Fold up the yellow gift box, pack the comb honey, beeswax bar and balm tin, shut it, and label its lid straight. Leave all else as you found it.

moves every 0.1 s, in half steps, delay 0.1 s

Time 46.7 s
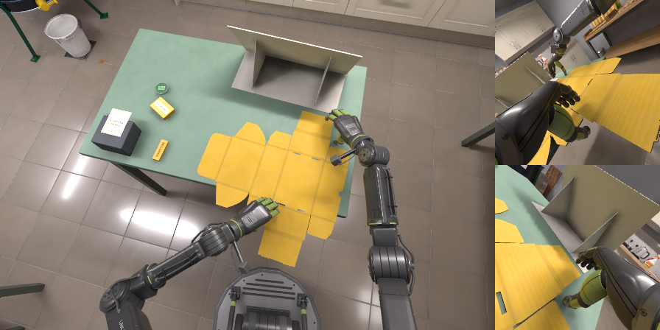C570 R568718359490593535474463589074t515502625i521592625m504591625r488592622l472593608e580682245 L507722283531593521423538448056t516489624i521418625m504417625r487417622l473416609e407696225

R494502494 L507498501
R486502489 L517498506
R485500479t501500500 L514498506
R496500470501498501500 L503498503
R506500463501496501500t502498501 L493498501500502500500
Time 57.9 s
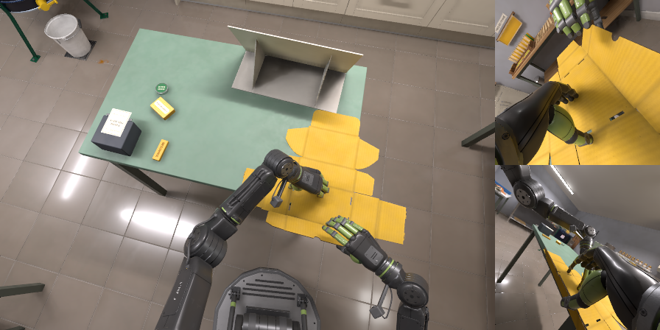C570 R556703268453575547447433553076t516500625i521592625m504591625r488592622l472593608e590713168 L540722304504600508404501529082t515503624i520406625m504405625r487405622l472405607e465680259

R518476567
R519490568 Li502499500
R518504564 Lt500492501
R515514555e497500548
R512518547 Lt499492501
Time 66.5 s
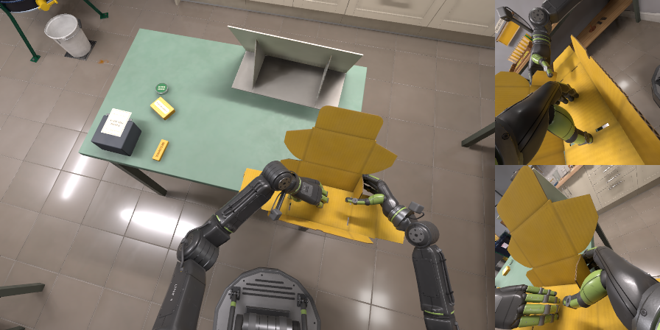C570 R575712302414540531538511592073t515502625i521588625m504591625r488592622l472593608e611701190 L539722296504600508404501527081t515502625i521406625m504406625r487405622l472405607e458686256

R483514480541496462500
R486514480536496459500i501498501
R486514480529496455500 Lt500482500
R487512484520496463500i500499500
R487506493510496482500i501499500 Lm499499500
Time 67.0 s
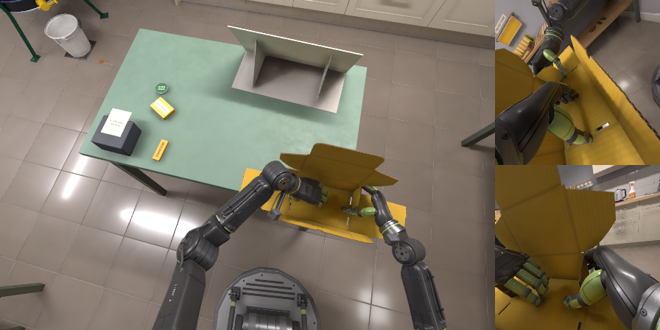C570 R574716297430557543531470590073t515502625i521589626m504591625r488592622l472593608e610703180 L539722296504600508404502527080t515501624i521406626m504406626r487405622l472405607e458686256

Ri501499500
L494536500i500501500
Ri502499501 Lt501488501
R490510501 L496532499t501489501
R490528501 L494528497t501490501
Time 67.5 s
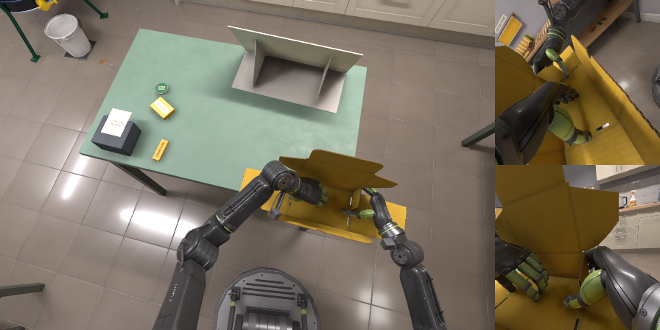C570 R574717297431557544531468590075t515502625i521592626m504591625r488592622l472593608e610703180 L539722296504600507404501527077t514497624i522406626m503405626r487405622l472405607e458686256

R490538501 L489514497
R490536499 L482494498t501491501
R492532497t496501500i500498500m500499500r500495500l500496502 L466480503t502494501i500502500m501501500
R490524496499500496500t492504500i499497500m500498500 L446470508t502502500i499500500m501501500
Rt489504500m500497500 L429474514496498496500t501500499i500510500m501511500r500511500l500510502
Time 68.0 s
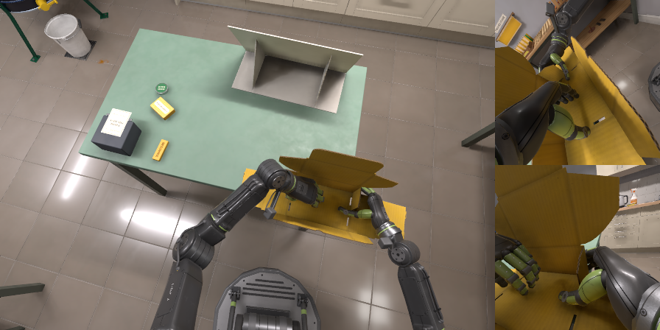C570 R574721298430557543530469590068t527508625i521592626m504590625r488588622l473590609e610703180 L532718297503600507404502527069t515490626i521407626m504405626r487405622l472405607e452686256

Rt489500500i499498500m500499500 L421482516492496494500t500502499i500511500m500512500l500511502
Rt489497500i500499500 L415492519473488484500t500500499m500511499r500510500
Rt489495500i500501500m500501500 L414502521445476470500t499498500m500505500
Rt489494500 L415508522428468458500t500496500i500500499m500500499
L421508525424466454500t500498500m500501500
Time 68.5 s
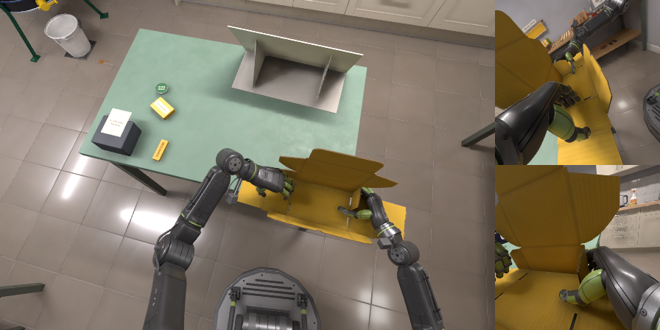C570 R574721298431558543530469590068t527509625i521594625m504590625r488587622l473588610e610703180 L510716301527592473405529505056t515489625i521418625m504417625r487417622l472416609e440689253

Rt488494500m500501500 L435506531425460458500t500497500i500502500m500502500
Rt488493500 L454502539428450467500t500501500i500500501m500501501
L476500546431444475500
Ri501499500 L494498554434442478500i500499500m500499500
L514496557438444485500
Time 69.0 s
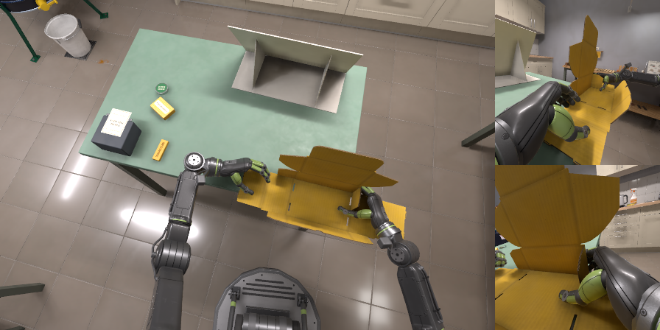C570 R574721298430558543530469590069t527508625i520594625m504590625r488587622l473588610e610703180 L501715312572546449432538438056t515489625i521418626m504418626r487417622l472416609e440692251

L533496560443446494500
L536496546460460500500
L520496520483480503500
hold
hold
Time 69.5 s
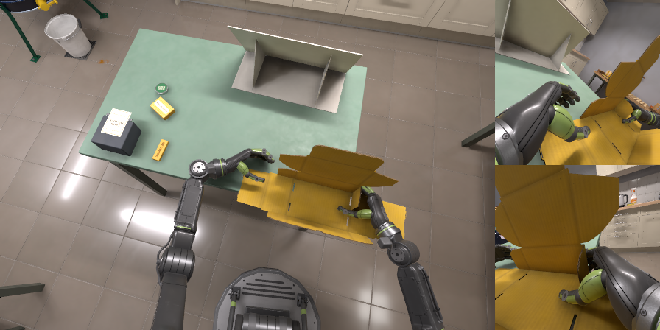C570 R574721298430557543530469590069t527508625i521594625m504590625r488587622l473588610e610703180 L507714322587531461455516412056t515489625i521418625m504418625r487417622l472416609e441696247

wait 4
L501500499
hold
hold
hold
L521500482
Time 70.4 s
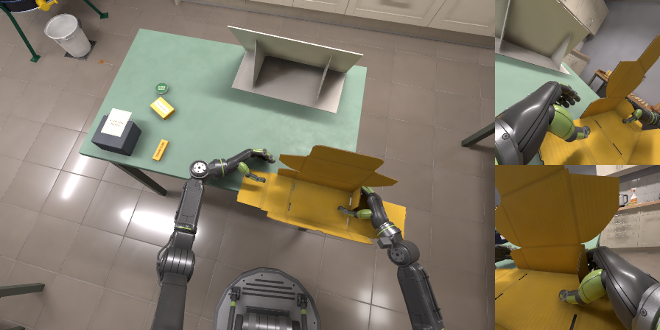C570 R574721298430557543530469590069t527508625i521594625m504590625r488587622l473588610e610703180 L508714321587531461455517412056t515489625i521418625m504418625r487417622l472416609e442696247

L541502462
L533502451
L513500445
L502498439
L505498436499500499500
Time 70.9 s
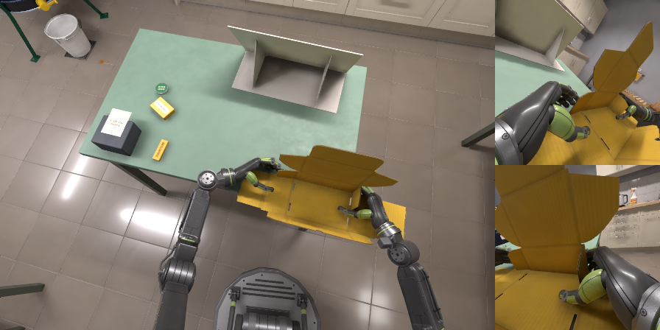C570 R573721298430557543530469590070t527508625i521594625m504590625r488587622l473588610e610703180 L514715310587531461455517412057t515489625i521417625m504418625r487417622l472416609e439705235

L517498441499496499500i500502500
L533500448499490499500e489526449
Rt487498499i500498500m500501500r500505500l500505498 L546500458497486497500
Rt487501500 L557500467497484497500i500503500
Ri500498500 L562500481497482497500i501504500
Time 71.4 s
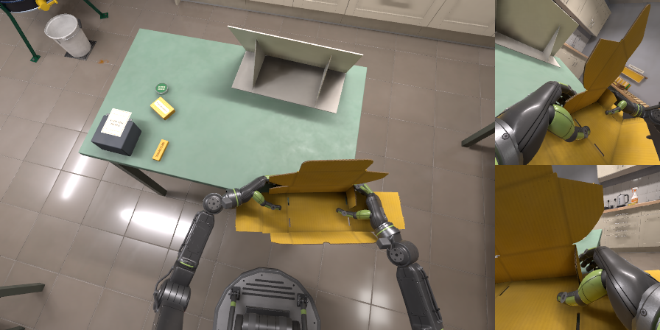C570 R573721297430558542530470591074t529502624i521592625m504591625r488589622l474589609e610703180 L522715297591529469464516408057t515489625i521415625m504418625r487417622l472416609e437712221

L562500495497482497500e524508490
L562500512497484497500i501505500e514496517
Rl498503499 L555500522497488497500i500505500e510488533
Rt486501500 L534502517497492500500e507490524
hold
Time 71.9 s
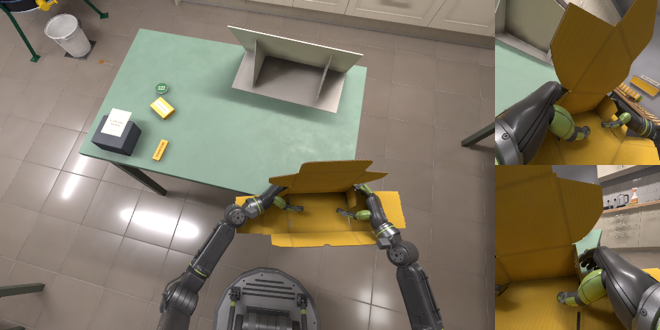C570 R573721297430558543530469590072t528505624i521591625m504591625r488592622l473590609e610703180 L537714299595526482478514403057t515489625i521417625m504417625r487417622l472416609e441712224

Rt488497500
Rt486497500
Rt483496500 L503504500
Rt481496500 L486506503
Rt479496499 L466510505500500500500t499499500
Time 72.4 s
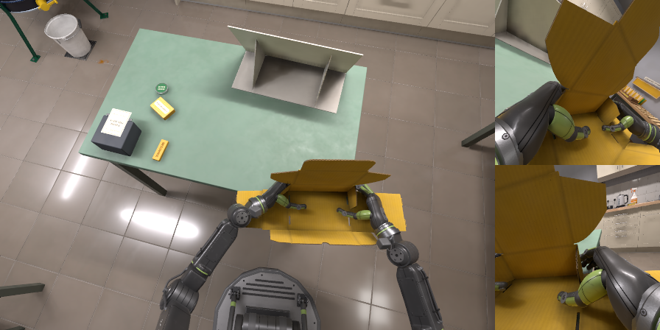C570 R573721297430557543530469590072t528504624i521591625m504591625r488592622l473591609e610703180 L536714299595526483479514403056t515489625i521418625m504417625r487417622l472416609e440712224

Rt477496499 L450508507
Rt475495498 L445504507
Rt477495499 L441500508501500501500
Rt475496498 L438498505503502503500t501500500
Rt473496498 L436496501503502503500
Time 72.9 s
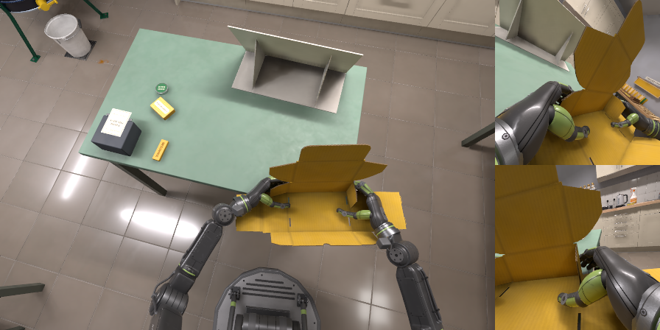C570 R573721298430557543531470590074t527502624i521591625m504591625r488592622l473591608e609703180 L521715300595528483478514403055t515488625i521419625m504417625r487417622l472416609e432711221

Rt471497498i500500501 L438496497503502503500i500502500
Rt470497498 L441496491504504504500i500499500
Rt469497497i500498501 L448498490i500498500
Rt469497496 L469498494i500498500
Rt468497495 Li500498500
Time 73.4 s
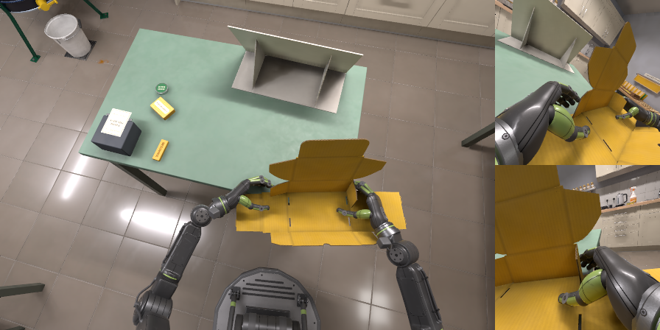C570 R573721298430557543531470590075t525502625i520594626m504591625r488592622l473591608e609703180 L507715298594530482476516404055t515488625i521419625m504417625r487417622l472416609e423710217

Rt467497495i501496500
Rt467497495 L503500503501500501500
Ri501496500
Ri501496500 L499498496504500501500
L480490472520496509500
Ri502496500 L462482445539490517500
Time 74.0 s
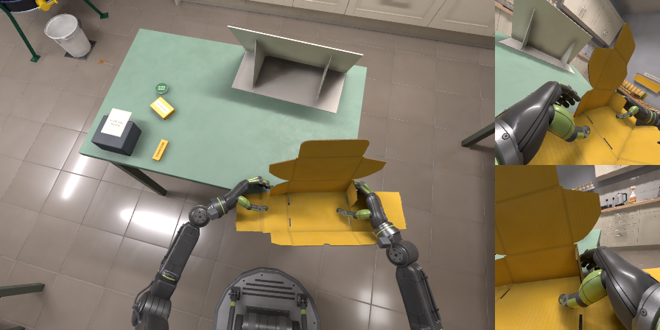C570 R573721298430557543532471590075t524501624i520592625m504591625r488592622l473592608e609703180 L506715297593533484477520405056t515488625i521418625m504417625r487417622l472416609e420710213

L457482430548490520500
Rt467498495 L460486428548492520500
Ri501496501 L465498428544492519500
L474510430538492516500
Rt467498495 L485526450524494510500
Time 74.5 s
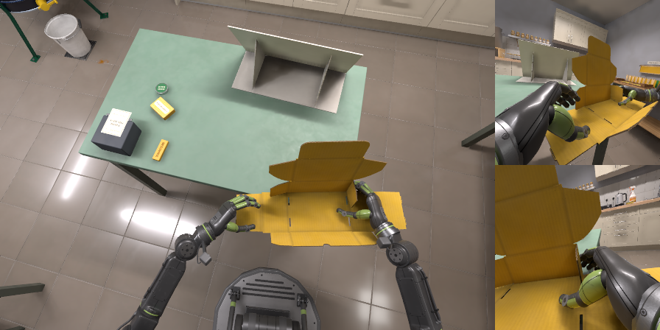C570 R572720298430557543532471590075t523501624i521592625m504591625r488592622l473592608e609704181 L494713278585551511478554419056t515488625i521417625m504417625r487417622l472416609e411708187

L493538476513498504500
Rt468498495 L497534503
L500522523
L501510533499502501500
Rt468499494 L501504535499504501500
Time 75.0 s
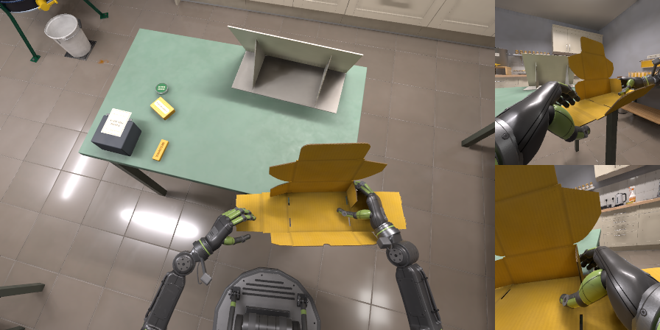C570 R573720298430557543532471590074t522502624i521591625m504591625r488592622l473592608e609704181 L492720276583553517478560423056t515488625i521417625m504417625r487417622l472416609e416711184

L500500537500506500500
L500500537500506500500t498499500
Rt471498495 L500500540500506500500
Rt469498495 L500500537
Rt471497495i503495501 L500500523501502501500t497497499
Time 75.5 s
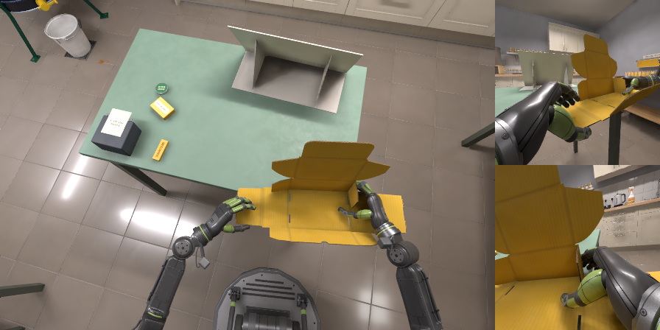C570 R573720298430556544533470590072t521505624i520592625m504591625r488592622l473592608e609704180 L491720285584553512473560425059t517491625i521417625m504417625r487417622l472416609e418712194

Rt474496495 Lt497496499
Rt474495496
Rt475495496 Lt497496500
Rt476494496 L500498506t497496500
Rt477493496 L500498520500502500500t497496500
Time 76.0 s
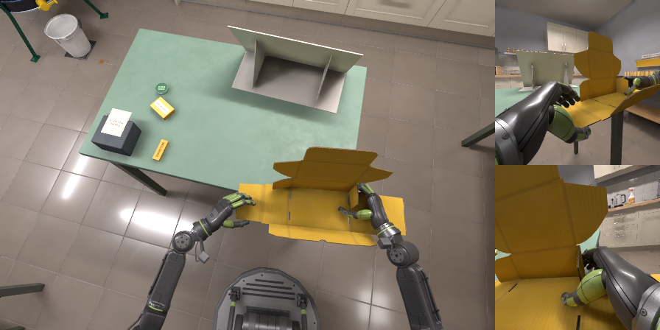C570 R573720298430556544532470590071t522506624i522591626m504591625r488592622l473592608e609703180 L491720287584553512473560425058t516490624i521417625m504417625r487417622l472416609e418712195

L501500535500506500500t497496500e500498540
Rt478492497 L503500540500508500500t497496500
Rt479491497 L503500540499506501500
Rt480491497i500496500 L504500538499506501500
Rt481490497i500497500 L504500535500506500500
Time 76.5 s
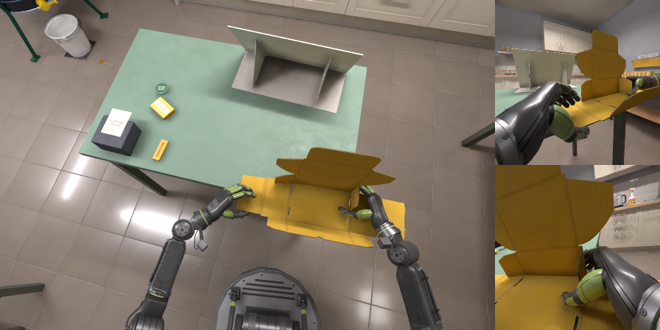C570 R573720298430557544532470590069t522507624i522590626m504591625r488592622l473592608e609704180 L492720295584553508469560426056t514488624i521417625m504417625r487417622l472416609e418711204

Rt482489497 L505500534500504500500t499497500
Rt483488497i500499500 L504496533500504500500
Rt484487497 L504478518
Rt485487497i500499500 L504460507499502499500t500497500
Rt486486496i501500500 L514462517483506497500
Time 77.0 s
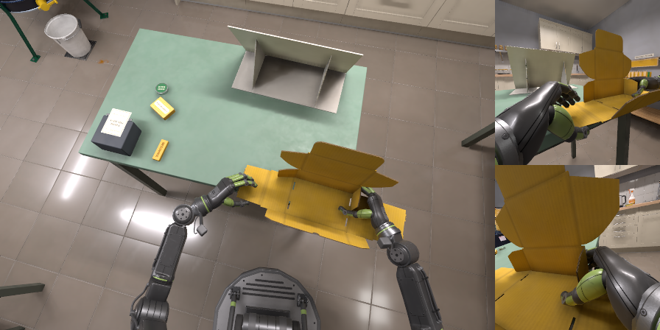C570 R574721298430557544532469590069t524507624i521589625m504591625r488592622l473592608e609703180 L493717302585553504465560428056t513489624i521417625m504417625r487417622l472416609e420709214

Rt487485496 L527472538465512493500
L541488558451518490500t501500500
Rt487487497i500500501 L550498568445520490500t501502500
Rt487487498 L548502565453518493500
L542504557463512494500t501502500
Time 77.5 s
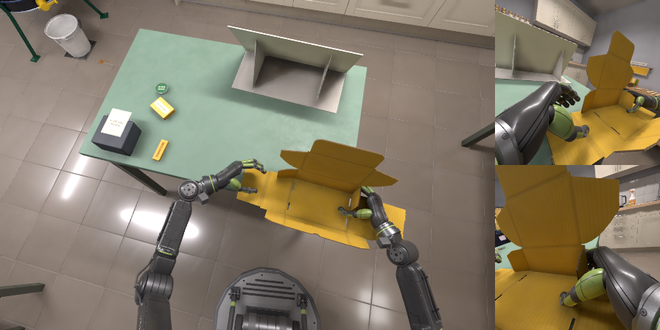C570 R573721298431557544531469590072t525505622i522592625m504591625r488592622l473592608e609703180 L503712315587541472457532415055t514487624i521417625m504417625r487417622l472416609e431700240

Rt485487498 L538506553469510494500
L525504534479508496500
Ri499497500 L508500511492502500500
Rt485489497
Rt485488497 L496500499
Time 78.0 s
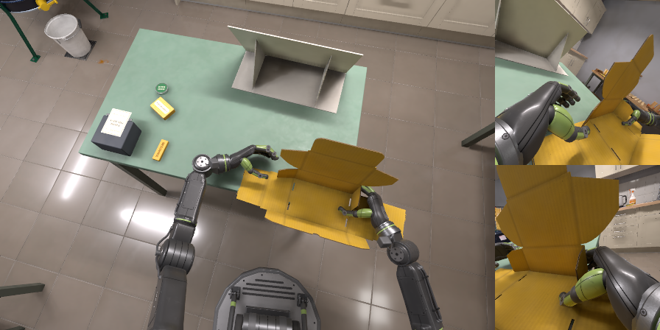C570 R574721299431557544531469590072t526504623i521592626m504591625r488592622l473592608e609703180 L510713324585531458452516414056t515488624i521417625m504417625r487417622l472416609e441691251

hold
Rt487488498i501498500
Rt486487498 L510500485
L523504463
Ri501499500 L523504452500502500500
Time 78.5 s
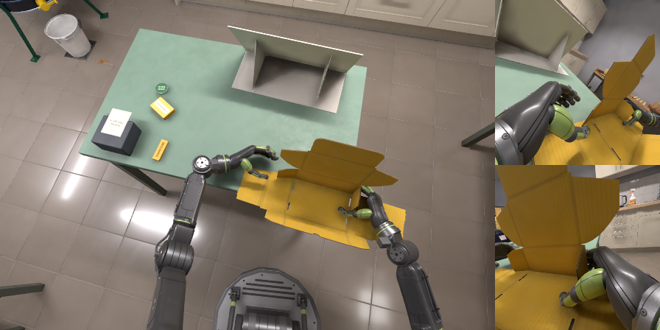C570 R574721298431557544531469590071t526505622i521590625m504591625r488592622l473592608e609703180 L512713321585531459452516414056t515488624i521417625m504417625r487417622l472416609e440695248

Rt486487498 L513500453
Rt486488497 L507496456e471522467
L507496456e472520469
Rt486487497i500500501 L512496458e480518469
L517496461499498499500i500501500
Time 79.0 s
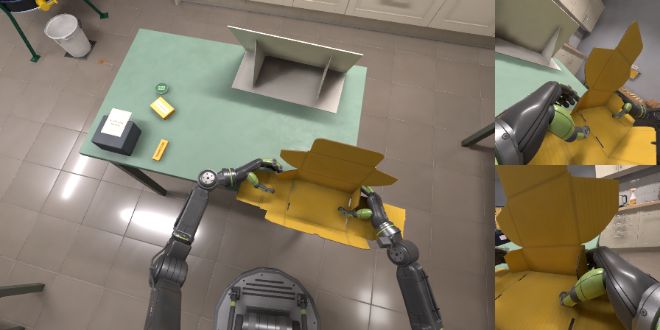C570 R573721298431557543531469590072t526504622i521590625m504591625r488592622l473592608e609703180 L515713309585531458452516414056t515488624i521417625m504417625r487417622l472416609e434702239

Rt485488498 L524498462499494499500
L529498463499492499500
L523498475
Rt485490498i500500499 Li500502500
Rt485489497 L503500497500500500500
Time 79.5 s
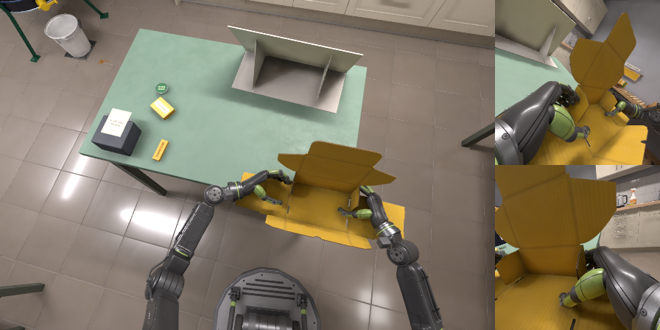C570 R573721298431557543531469590073t526503622i521591626m504591625r488592622l473592608e609703181 L521713301587530462456516411056t515488624i521417625m504417625r487417622l472416609e432705233

Li500502500
Rt485490498
Rt486489498 L501498499500500500500
L514498492499490499500
L531500483499482499500i500500501
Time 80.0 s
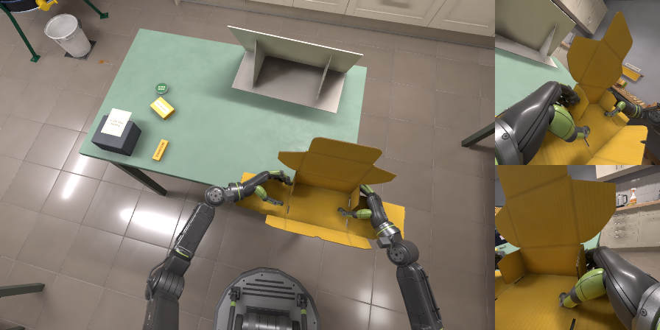C570 R573721298431557543531469590073t526503622i521592625m504591625r488592622l473592608e610703180 L521713301588530464458516411055t515488624i521419625m504417625r487417622l472416609e432706231

L538500482499482499500
L541498488497486497500
Rt486490498i500498501 L541498496497490497500i501499500
Rt485489498 L540498503499492499500
L540500506499494499500i500499499
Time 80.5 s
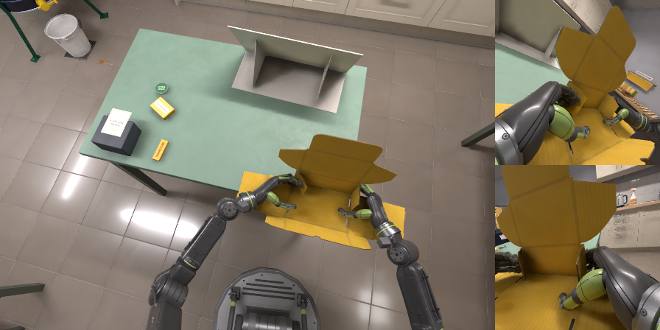C570 R573721298431558543531469590075t526502621i521593625m504591625r488592622l473592608e610703181 L532713299593528476471514405055t515488624i521418626m504419625r487417622l472416609e436709228

Rt486489499 L537500512499494499500
Rt484489499i501496501 L524500507
Rt484490499
Ri502495501
Rt486491498 Lm500499500r500497499
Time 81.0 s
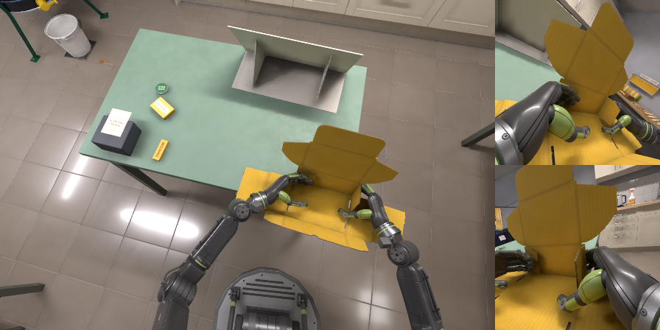C570 R574721298431557544532469590078t527500622i520593625m504591625r488592622l473592608e609703180 L539713300594527479474514404056t515488624i521418625m504418625r488419622l472416609e439709229

Rt485491498 L493500501
Rt482491498 L453500495508508500500r499496500
Rt485492499i502495501 L404502488517516500500r499496500
Rt484490498 L378498491513522502500
Rt481493498 L378492496503524503500r500501500
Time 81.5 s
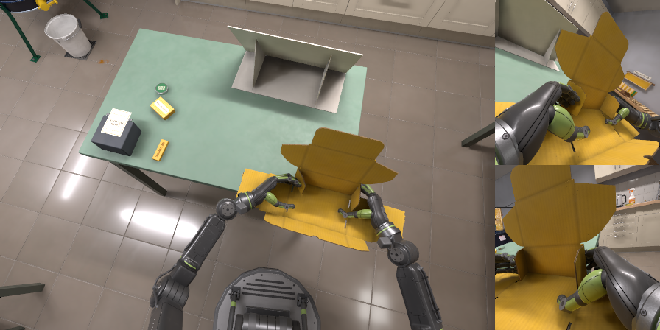C570 R574721298431557544531469590077t527499621i522590626m504591625r488592622l473592608e609704180 L522713298591530472465521409056t515489624i521418625m504417625r487415621l472416609e431709226

Rt483492499 L388490489500524503500
Rt482490499i500498500 L401494474503522503500
Rt482493499 L423504441517512497500e447498449
Ri500499499 L441514412530500490500
Rt481492498i500500499 L457534396537498486500
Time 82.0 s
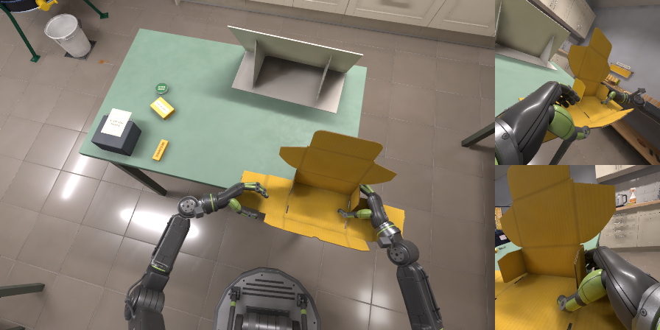C570 R573721298430557543531470590076t527499622i521589626m504591625r488592622l473592608e610703180 L498714286587533465454532417056t515489624i521418625m504417625r487417621l472416609e416707215

Rt481493498i500501499 L468546399538500485500
Rt480491498i500501500 L484534438524502487500
Rt480491498i500501500 L496514479
Rt479491498
Ri501501501 L501500501500500500500
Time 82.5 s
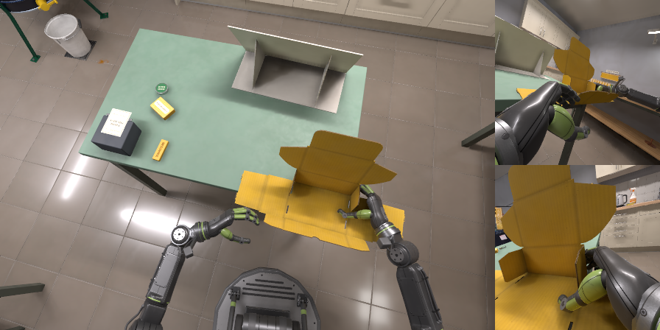C570 R573721298430557543531470590076t526500622i521591625m504591625r488592622l473592608e609703180 L494721272590532471457550425056t515489624i521418625m504417625r487417621l472416609e418711199

Rt478492498
Ri501502501m500502501r500502500l500503499
R494518494509498492500t477492497m500502500
R493516493517498489500t477493497
R493516493520498489500
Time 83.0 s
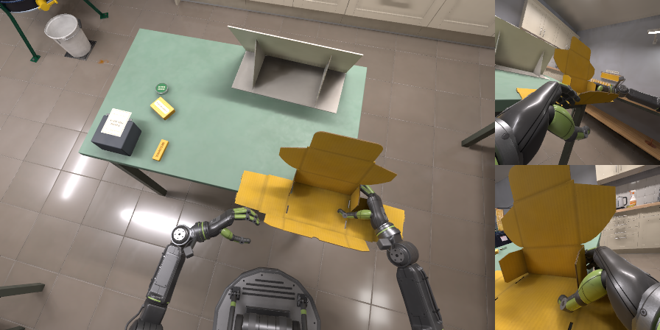C570 R573720298431556546530464588079t526500622i521594626m504593625r488593622l473594607e610703180 L494721272590532471458550425056t515489624i521418625m504417625r487417621l472416609e418711199

R494518494518500487500t476492498
R494518494520500486500i501498500 L500500503
R493516496520500486500
R494520497514500489500t475492497
R494522500t474492496
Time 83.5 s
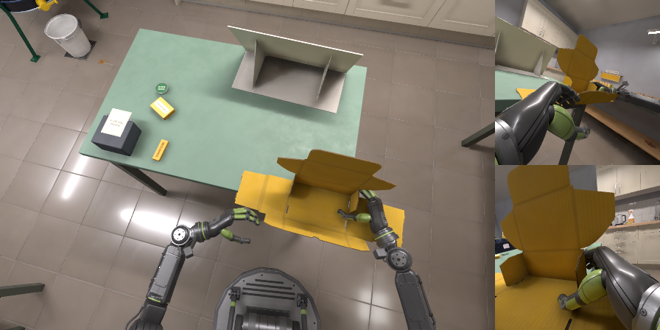C570 R573719296433551554529451582077t527501622i521593626m504593625r488594622l473594607e605706177 L494721272590532471458550425056t515489624i521418625m504417625r487417621l472416609e418711199

Rt473492496
Rt470492496
Rt472492497 L503500503
Rt470492496 L523500497499496501500
Rt471492497i501498499 L545500495499492501500
L544492507
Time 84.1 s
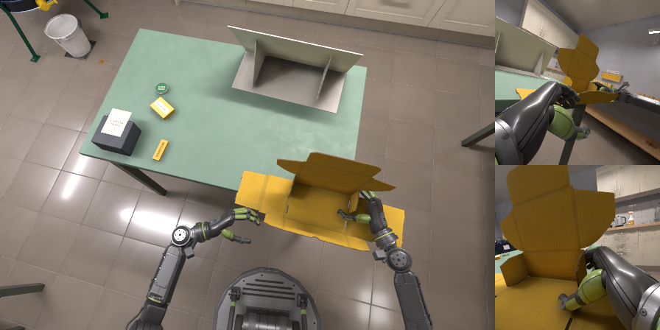C570 R573719296433551554529451582077t526501622i521593625m504593625r488594622l473594607e605706176 L497721271590533473459550424056t515489624i521418625m504417625r487417621l472416609e420712198

L529482527497498500500
Rt470492496 L525478537496500501500
Ri500500501 L529478538493502501500
Rt469492496 L535480536493502501500
L541482530493502501500
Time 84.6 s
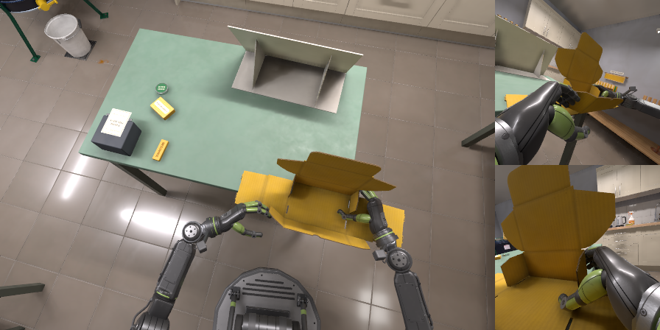C570 R573719296433551554529451582076t526502622i521593625m504593625r488594622l473594607e605706176 L504716277591532473460547422056t515489624i521418625m504418625r487417621l472416609e422713205

Rt468493495 L545484523497500500500e517500531
L548488515501498499500e521504521
L532494507
L511498503501500499500
Rt466494495i501498501 Li501497501
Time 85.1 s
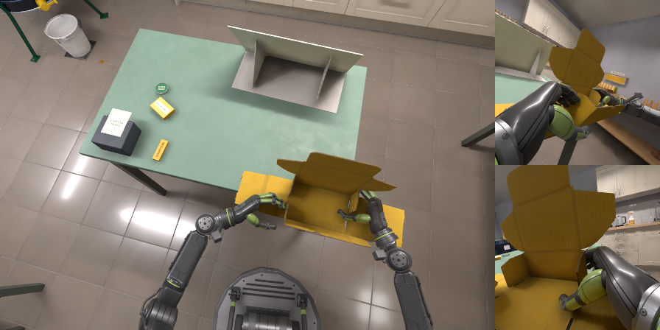C570 R573719296433551554529451582077t525501622i521594625m504593625r488594622l473594607e605706176 L515712282591531472460546421055t515489624i521419625m504417625r487417621l472416609e427713212

Rt469493495
Rt466494495
Rt469493495
Rt467494494 L503502506
Rt470493495 L504504507
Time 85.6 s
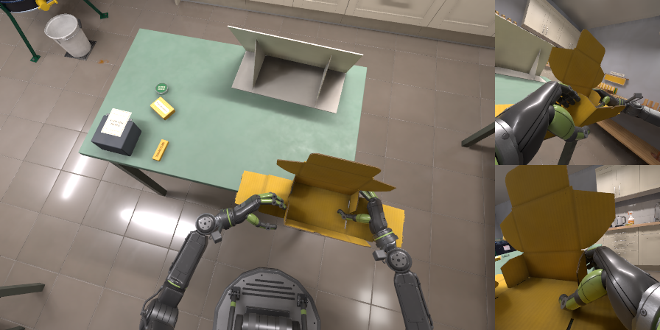C570 R573719296433550554530451582077t524501622i521594626m504593625r488594622l473594607e605706176 L515712282591531472460547421056t515489624i521417626m504417625r487417621l472416609e427713212

Rt469494494i501497500 L504502507
Rt470494495
Rt471493495 Li499499499
L503502503
Rt472492495 L503502503499500501500t500495500i499504500m500505500r500505500l500506500
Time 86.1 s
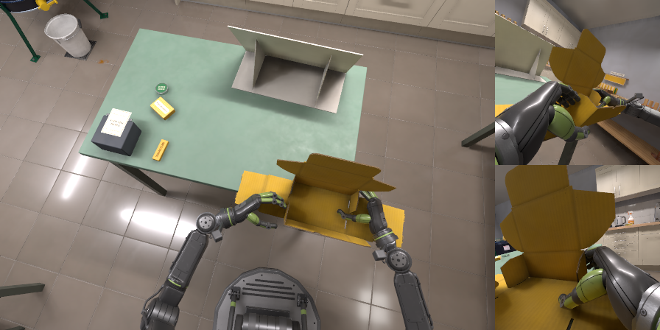C570 R573719296433550554530451582076t525502623i521592625m504593625r488594622l473594607e605706176 L515712283591531472460547421056t515489624i521417625m504417625r487417621l472416609e428713212

R497524503t473491496 L511500503494498503500i500505500
Rt474491496i501499500 L520498500490494501500t500495500i500505500m500505500r500505500
Rt475491496 L523498500489494503500t500501500i500501500m500501500r500503500
Rt476490496i501500500 L523500500489494503500t500494500i500503500m500502500r500505500l500504500
Rt477490496 L523498500490494501500t501484497i500508499m500504499r500505500
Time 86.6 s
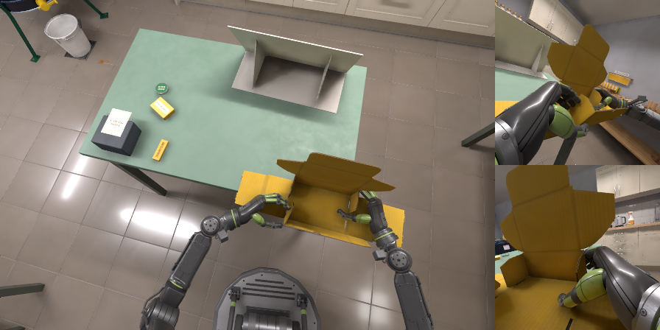C570 R573719296433551554529451582076t527502623i521592625m504593625r488594622l473594607e605706176 L519712282592530474463539416047t515484624i521422625m504423625r487424621l472422609e427713212

Rt478489496 L521500499493494501500t502472493i500514498m500508498
Rt479489497 L520500497497496500500t503469491i500516497m500510498r500503500l500503500
Rt481489497i500500501 L521500496499498499500t503474491i500515497m500510498r500503500l500503500
Rt482489497 L521500496500498497500t502483494i500513497m500508499r500507500l500507500
Rt483489497 L518500496500496497500t500490497i500512497m500506499r500507500l500507500
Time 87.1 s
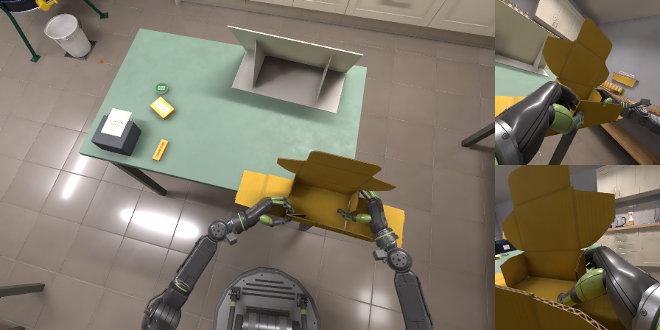C570 R573719297433551554529450582077t528501623i521594626m504593625r488594622l473594607e605706176 L524712281593529476466537413005t517456618i521437623m504436623r487430621l472428609e429714211

Rt484493499i500499500m500499500r500496500l500497501 L518500493
Rt486502501i500497500m500498500r500495500l500496502 L521502490501500499500t500489497i500512497m500505500r500505500l500505500
Rt487508502i500495500m500497500 L524504490501500499500t500486495r500504500l500504500
L524504490500498500500t499485494i500512497m500504500r500504500l500504500
Rt488499501i500497501m500499500 L523506486t498483493i500512496m500504499r500504500l500504500
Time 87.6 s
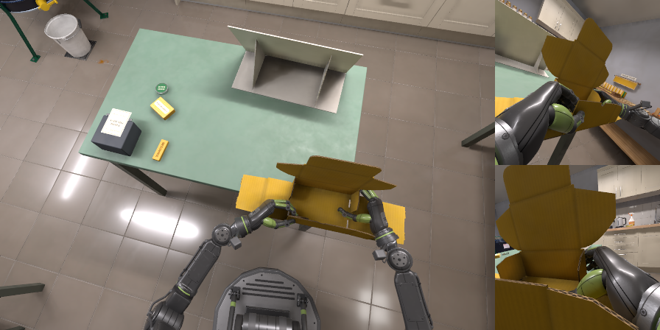C570 R574720297434552554528450582068t527510625i521595625m504591625r488589622l473589609e605707176 L527712279594528480470537412002t518458620i521440623m504442623r487439621l472437609e431715208

Rt488495500i500498501m500501500 L523508486501500499500t498485494
Rt489493500 L524508485501500499500t497487495i499512496m500501500
Rt489492500i500497501 L526508483t499487495i499510498m500499501
Rt489491500m500501500 Lt499489496i500508498
Rt489490500 Lt498491497i501508498m500498501
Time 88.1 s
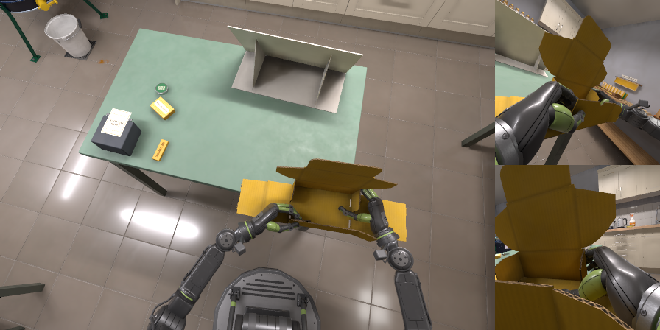C570 R574719297433551554528450582069t526511625i520598625m504591625r488589622l473589609e604707177 L529713277594527481472538412001t519458621i520439624m504444623r487441621l472440609e432716206

Lt497494498i501507498m500498501
Lt497496499i500505499m500498501
Rm500501500 Lt496497499i500504499m500498501
hold
Lt497497498i500503499
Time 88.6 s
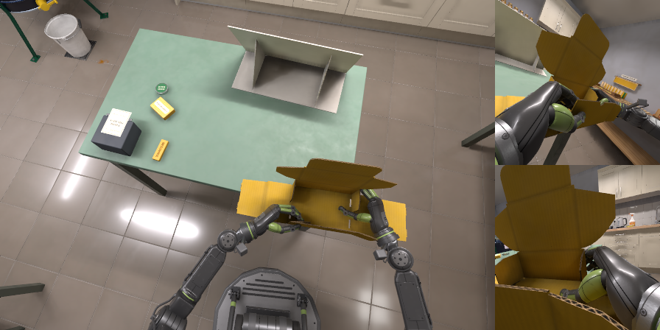C570 R574720297434551554528450582070t526511625i520598625m504592625r488589622l473589609e604707177 L530713276594527480471538412005t518461622i521440624m504441624r487441621l472440609e432716206

L504504501500500500500t498494498i500504499m500501500r500502500l500502500
Rt489490499i501497500 Lt498493498
Lt498490497i500505499m500502499
R490518501501502496500 L503502509501502501500m500501500
R493518504501506496500t489489500 L503502517501504501500t498492497
